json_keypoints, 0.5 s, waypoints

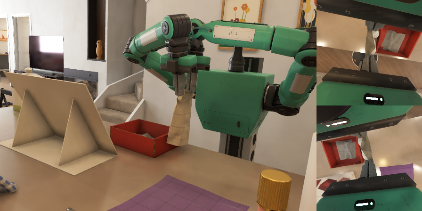R 574 -7 1160, -22 0 -98, 1 100 0, 3. L 486 -12 1158, 5 1 -100, -1 -100 -1, 3. Base. Camera 1329 427 1286, -81 -55 -20, -57 82 6
{"right": {"points": [600.1, -7.3, 1277.4, 574.0, -18.3, 1160.3, 574.3, 4.4, 1160.3]}, "left": {"points": [480.1, -12.9, 1277.9, 486.0, -23.6, 1158.0, 486.3, -0.8, 1158.1]}, "base": [0.0, 0.0, 0.000]}

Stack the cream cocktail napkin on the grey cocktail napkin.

{"right": {"points": [597.9, -191.6, 1201.6, 571.8, -202.2, 1084.5, 572.0, -180.1, 1084.5]}, "left": {"points": [476.9, -190.7, 1202.4, 482.1, -200.6, 1082.5, 482.3, -180.6, 1082.5]}}
